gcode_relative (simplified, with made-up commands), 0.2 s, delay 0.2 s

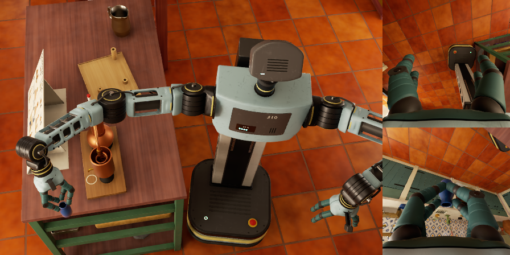R 457 -618 1113, 32 27 -91, -64 77 0, 0, tips 19 -6 130, 19 7 130, -19 19 131, -19 -18 131. L 406 259 1090, 0 0 -100, 0 -100 0, 112, tips 19 66 131, 19 -66 131, -19 -66 131, -19 66 131. Base. Camera 966 -208 2445, -53 -2 -85, -9 100 4

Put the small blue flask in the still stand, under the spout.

T1 G91 G1 X-25.3 Y-6.3 Z-25.2 A0.0 B0.0 C7.6 S0.0
T2 G91 G1 X-0.3 Y-0.2 Z0.2
